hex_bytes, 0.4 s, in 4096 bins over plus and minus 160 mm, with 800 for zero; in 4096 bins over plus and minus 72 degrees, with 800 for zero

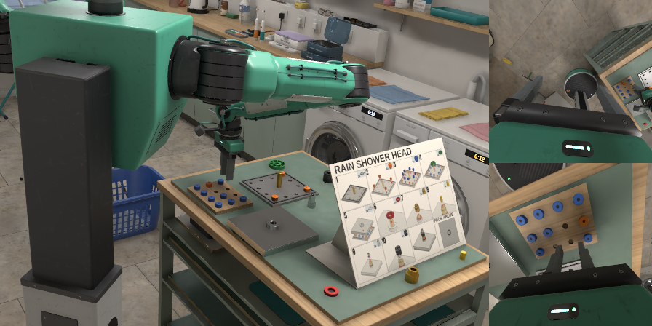R 1 759 1612, 0 100 0, -44 0 90, 31. L -407 432 1858, 0 100 0, 96 0 -27, 110. Base. Camera 837, 3 41 91, 100 -7 0

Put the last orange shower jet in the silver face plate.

9BB9878F37FA7F67F3B897FC7EF802800800800000800800800
